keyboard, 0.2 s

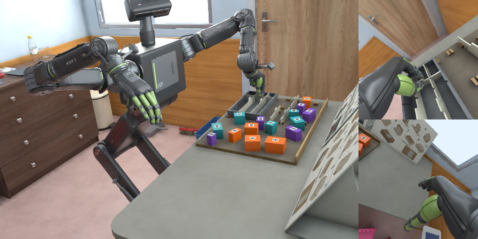R -146 407 964, 0 100 0, 80 0 -60, 96, tips 15 -12 123, 21 106 124, 4 106 125, -13 107 122, -28 104 102. L 318 605 1550, 6 100 3, -51 5 -86, 0, tips 15 -41 123, 23 -53 125, 6 -53 124, -11 -43 56, -22 -41 51. Camera 658, -4 41 91, 100 10 0

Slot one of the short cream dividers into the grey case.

R> d1 L> r3 thumb -1 13 4 index 1 -8 2 middle 0 -7 2
